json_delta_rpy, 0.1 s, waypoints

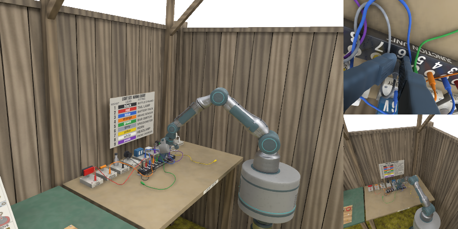R 710 140 882, 31 8 -95, -2 100 7, 10. Base. Camera -178 1619 1619, 47 -85 -23, -87 -49 5

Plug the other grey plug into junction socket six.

{"arm": {"position": {"x": -0.1, "y": -0.1, "z": 0.0}, "rotation": {"roll": 0.1, "pitch": 1.0, "yaw": -0.2}, "grip": 0.06}, "base": {"forward": 0.3, "left": 0.5, "turn_left": 0.0}}
